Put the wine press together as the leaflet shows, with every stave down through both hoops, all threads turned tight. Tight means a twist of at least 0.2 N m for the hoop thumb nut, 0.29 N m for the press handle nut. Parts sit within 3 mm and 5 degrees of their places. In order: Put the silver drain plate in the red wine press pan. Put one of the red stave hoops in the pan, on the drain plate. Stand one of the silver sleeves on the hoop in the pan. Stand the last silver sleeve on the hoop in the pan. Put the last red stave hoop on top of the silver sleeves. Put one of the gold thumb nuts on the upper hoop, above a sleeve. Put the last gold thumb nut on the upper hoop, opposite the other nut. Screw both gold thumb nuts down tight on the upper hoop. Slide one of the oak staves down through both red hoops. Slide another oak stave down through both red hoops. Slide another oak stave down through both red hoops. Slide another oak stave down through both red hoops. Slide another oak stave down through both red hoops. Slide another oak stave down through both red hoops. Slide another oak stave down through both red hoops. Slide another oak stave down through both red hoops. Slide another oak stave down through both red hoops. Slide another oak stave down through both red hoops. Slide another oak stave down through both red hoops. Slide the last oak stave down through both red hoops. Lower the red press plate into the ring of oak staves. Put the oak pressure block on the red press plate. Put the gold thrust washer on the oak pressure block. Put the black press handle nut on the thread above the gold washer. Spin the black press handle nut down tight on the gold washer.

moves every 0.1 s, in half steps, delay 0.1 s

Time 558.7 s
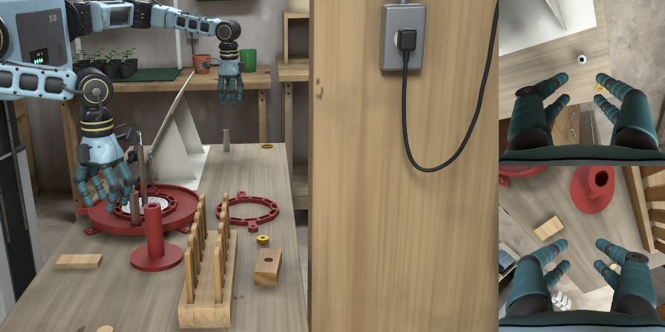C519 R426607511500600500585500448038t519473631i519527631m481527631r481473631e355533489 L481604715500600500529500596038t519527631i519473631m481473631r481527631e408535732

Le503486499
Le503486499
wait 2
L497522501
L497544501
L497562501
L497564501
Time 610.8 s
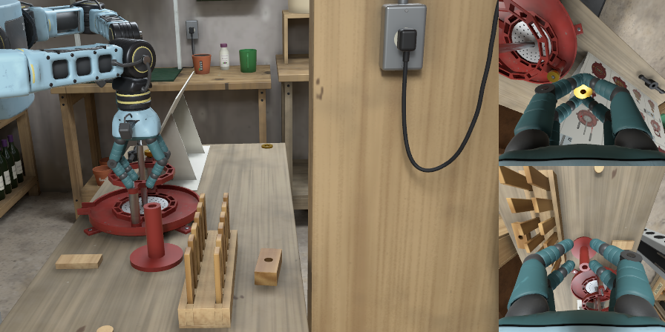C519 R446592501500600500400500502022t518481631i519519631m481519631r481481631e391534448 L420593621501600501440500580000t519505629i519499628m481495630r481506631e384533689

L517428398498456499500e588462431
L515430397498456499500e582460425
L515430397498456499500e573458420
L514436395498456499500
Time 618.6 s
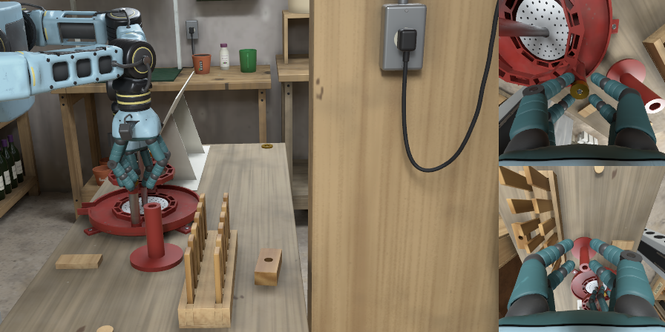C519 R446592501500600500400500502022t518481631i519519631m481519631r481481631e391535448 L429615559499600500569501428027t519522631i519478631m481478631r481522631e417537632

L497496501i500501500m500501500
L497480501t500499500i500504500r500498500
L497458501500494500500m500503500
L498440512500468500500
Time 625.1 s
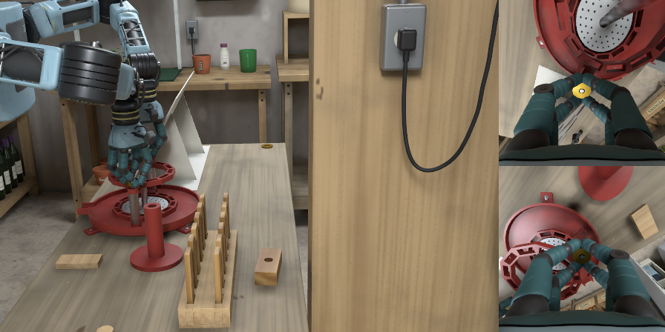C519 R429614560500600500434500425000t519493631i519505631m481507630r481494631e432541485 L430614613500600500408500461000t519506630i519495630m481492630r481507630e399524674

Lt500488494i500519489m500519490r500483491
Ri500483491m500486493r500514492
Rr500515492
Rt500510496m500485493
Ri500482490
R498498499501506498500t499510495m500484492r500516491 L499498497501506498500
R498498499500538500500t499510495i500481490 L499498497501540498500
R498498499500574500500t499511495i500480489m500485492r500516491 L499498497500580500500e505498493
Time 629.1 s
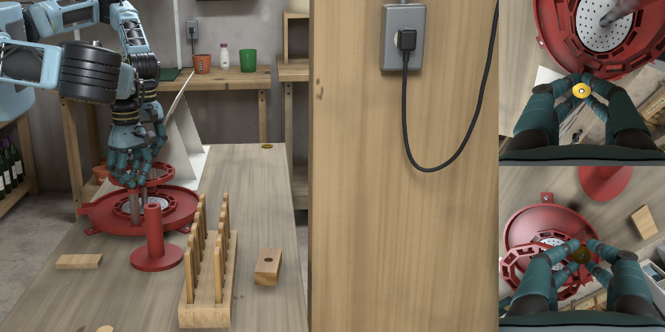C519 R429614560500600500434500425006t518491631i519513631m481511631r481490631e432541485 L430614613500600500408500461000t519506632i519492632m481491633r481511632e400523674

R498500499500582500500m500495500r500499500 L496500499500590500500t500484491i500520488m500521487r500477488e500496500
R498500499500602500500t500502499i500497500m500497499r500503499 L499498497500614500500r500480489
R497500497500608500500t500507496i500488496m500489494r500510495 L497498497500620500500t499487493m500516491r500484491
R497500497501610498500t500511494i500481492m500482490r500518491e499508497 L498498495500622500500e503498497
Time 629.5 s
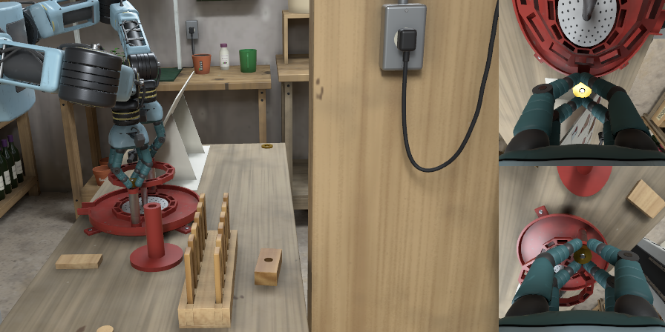C519 R429614560500600500406500465005t519493631i519514631m481509632r481492631e431543485 L430614614500600500401500513000t520503630i519493631m481498628r481504629e400523674

R496500499501610498500t500513493i500481491m500480489r500519490 L497498497500622500500
R496498499500608500500r500518490 L497498497500622500500
R498498499502594501500t499510495i500486493m500483491r500516491 L497498497500606500500t499488494i500518490m500513492r500485492
R498498499500560500500t499499499i500496498m500492495r500506496 L497498497500568500500t499497497i500509495m500504497r500494497
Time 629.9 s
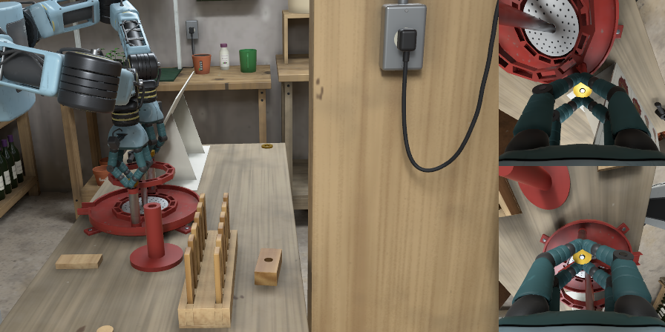C519 R429615560500600500405500531000t520499628i519505628m481506630r481495630e431545484 L430614613500600500436500577000t520503630i519493631m481498629r481505629e399524674

Rt499488502i500507502m500505500r500493500 Lt499509500i500496499m500490501r500507501
Rt499483503i500513503m500511501r500487502 Lt499514500i500490500m500484502r500513501
Rt499483503i500514503m500511501r500486502 Lt499514501i500489501m500483503r500515502
Rt499487502i500513503m500510502r500487502 Lt499512501i500490501m500485502r500514502
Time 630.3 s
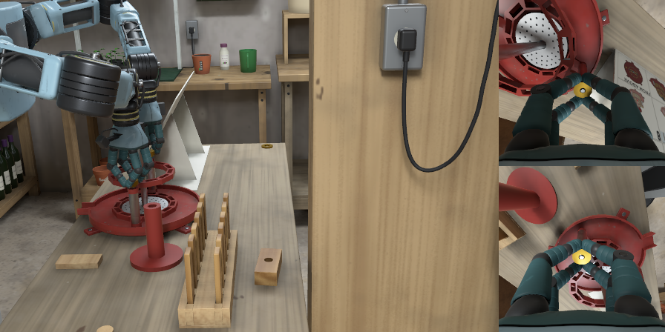C519 R429615560500600500412500548008t519487630i519512630m481512630r481489630e431546485 L430614613500600500454500589008t519513630i519488630m481489630r481511630e400524674

R498498499t500496501i500506501m500505501r500494501 Lt500505500i500495500m500494501r500509501
Rt500501500i500501500m500502500r500499500 Lt500501500i500498500m500499500r500502500
R500498500500486500500t500493500i500509500m500510500r500491500 L499500502500484500500t500504500i500494500m500496500r500504500e501492498
R498500499500452500500t500491500i500509500m500510500 L498500499500446500500
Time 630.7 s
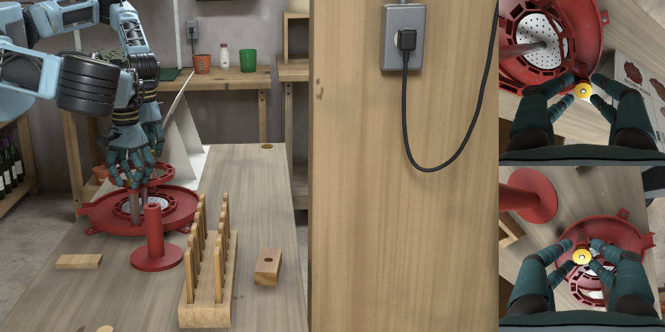C519 R429614559500600500412500548023t518480631i519520631m481519631r481480631e431545485 L430614613500600500453500588022t519520631i519481631m481480631r481521631e400524674

R498500499500418500500i500509500m500509500r500491500 L498498499500410500500
R498500499500398500500 L498498499500388500500
R498498499500392500500t500506500i500494500m500494500r500506500e503482503 L497498501500380500500t500495500i500505500m500505500r500495500e501498498
R498498499500392500500t500506500i500494500m500494500r500506500 L497500501500378500500t500495500i500505500
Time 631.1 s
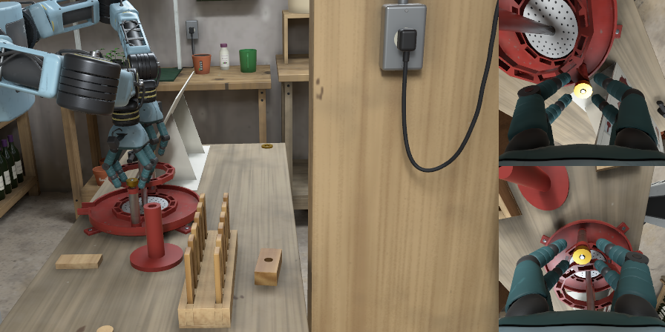C519 R429615559500600500400500501041t518471632i519529631m481528631r481471631e431544485 L430614613500600500414500552032t518524631i519476631m481476631r481524631e400524674

R498498499500392500500t500506500 L498500499500380500500t500495500i500505500
R498500499500392500500t500506500i500494500m500494500r500506500 L498500499500380500500t500495500i500505500m500505500r500495500
R498500499501406498500t500506500i500494500m500494500r500506500 L498498499501396498500t500495500i500505500m500505500r500495500e501498498
R498500499501440498500t500506500i500494500m500494500r500506500 L498498499501432498500t500495500i500505500m500505500r500495500
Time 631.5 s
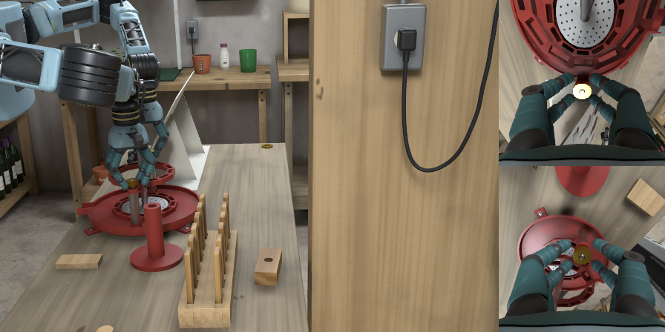C519 R429614559500600500421500439026t518479632i519521631m481521631r481479631e432542485 L430614613500600500402500480019t518518631i519482631m481482631r481518631e400524674

Rt500506500i500494500m500494500r500506500 Lt500495500i500505500m500505500r500495500
R498498499500494500500t500506500i500494500m500494500r500506500 Lt500495500i500505500m500505500r500495500
Rt500506500i500494500m500494500r500506500 Lt500495500i500505500m500505500r500495500
Rt500506500i500494500m500494500r500506500 Lt500495500i500505500m500501500r500499500
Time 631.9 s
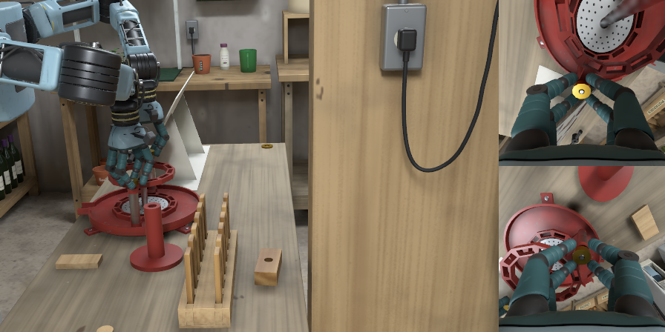C519 R429614559500600500434500425012t518487632i519514631m481514631r481486631e432541485 L430614613500600500408500460007t518511631i519488631m481487631r481513631e400523673

Rt500506500i500494500m500494500r500506500 Lt500495500i500505500
Rt500506500i500494500m500494500r500506500 Lt500495500i500505500
R498500499500514500500i500494500m500494500r500504500 L498500499500514500500t500498500i500503500m500502499r500498499
R498500499500546500500t500505498i500494497m500493497r500507497 L498500499500552500500t500497498i500505497m500509497r500492497
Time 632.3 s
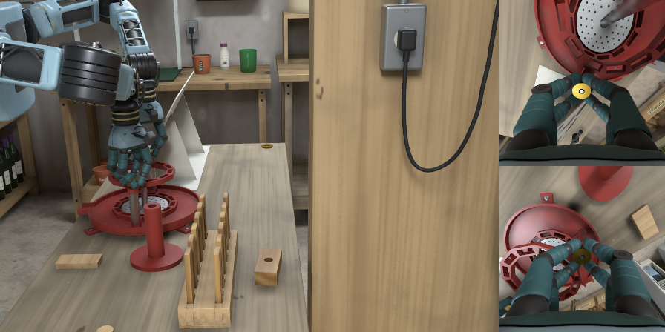C519 R429614559500600500433500426000t518493632i519509632m481509632r481491632e432541485 L430614613500600500408500461000t518506631i519492631m481487632r481513632e400523673

R498500499500578500500t500509495i500487493m500486493r500514493e500502500 L498500499500588500500t500495496i500509495m500512495r500488495
R498500499500596500500t500511494i500485491m500484491r500516491 L498500499500608500500t500494497i500509495m500512495r500488495
R498498499500602500500t500511494i500484491m500483490r500517491 L498498499500614500500t500493497i500511495m500511495r500488495e501496498
R498498499500604500500t500513493i500481490m500480489r500519490 L498498499500614500500t500492496i500513493m500512494r500487494
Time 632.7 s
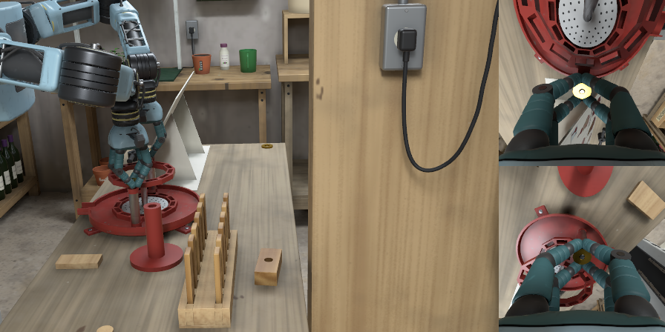C519 R429615560500600500407500463000t519495631i519506631m481507631r481494630e432542485 L430614613500600500401500511000t519506630i519494630m481492630r481509630e400524674

R498498499500604500500i500480489m500480489r500518490 L499498497500616500500t500491495i500515492m500514493r500485493
R498498499500604500500 L499498497500616500500t500490495i500516491m500515492r500484492
R498498499500590500500t499512494i500482490m500482490r500517491 L499498497500600500500t499491495i500515492m500513493r500485492e504500495
R498498499500558500500t499504497i500492495m500491495r500507496 L496498499502564501500t499498498i500506496m500504497r500493496
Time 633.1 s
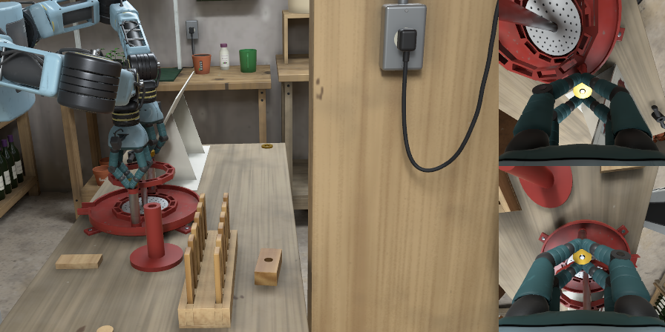C519 R429615560500600500403500526000t519495630i519506630m481506630r481495630e431545485 L430614613500600500432500573000t519505630i519494630m481495629r481507630e400524674

Rt499492500i500505499m500505499r500494500 Lt499508501i500494500m500492501r500505500
Rt500487501i500512501m500511501r500487501 Lt499513501i500488501m500487502r500510501
Ri500513501m500512501r500486501 Lt499513502m500486503r500511502
Rt500492501i500513502m500512501r500487501 Lt500511501i500491501m500489502r500511502
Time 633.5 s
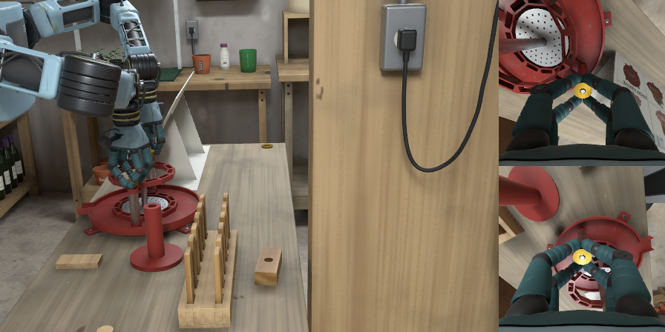C519 R429615560500600500410500543009t519487631i519511630m481512630r481488630e431545485 L430614613500600500448500585010t518514630i519487630m481488630r481513630e400523673

Rt500497500i500507501m500506500r500495501 Lt500503501i500496501m500496501r500505501
Ri500501500m500501500r500499500 Li500499500r500501500
R498498499500488500500t500491500i500508500m500508500r500492500 L500500500500486500500t500504500i500494500m500495500r500505500
R498498499500454500500t500489500i500509500m500509500r500490500 L498498499500448500500
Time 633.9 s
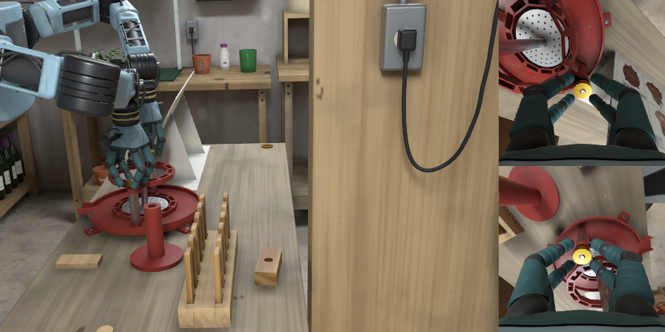C519 R429615560500600500409500542022t519481631i519520631m481519631r481481631e431545485 L430614613500600500447499585022t518519632i519482631m481481631r481519631e400523673

R498498499501422498500m500509500r500491500 L498498499500412500500
R498500499501402498500e503484503 L498498499501392498500e500498500
R496500499500398500500t500505500i500494500m500495500r500505500 L498500499499386497500t500494500i500505500m500506500r500494500
R498498499500396500500t500505500i500494500m500495500r500505500 L498500499499386497500t500494500i500505500m500506500r500494500
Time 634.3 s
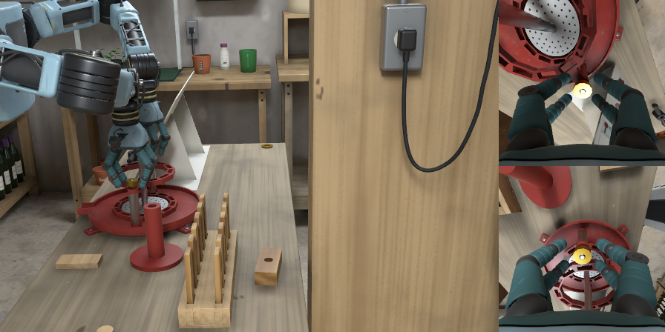C519 R429615559501600500400501497041t519471631i519528631m481528631r481471631e431543485 L430614613500600501412500548032t518524631i519476631m481476631r481524631e400523673

R498500499500396500500t500505500m500495500r500505500 L497500501500386500500i500505500e500500500
R498498499500396500500t500505500i500494500m500495500r500505500 L497498501500386500500t500494500i500505500m500506500r500494500
R498500499500410500500t500505500i500494500m500495500r500505500 L498498499500400500500t500494500i500505500m500506500r500494500
R498498499500444500500t500505500m500495500r500505500 L498498499500436500500t500494500i500505500m500506500r500494500
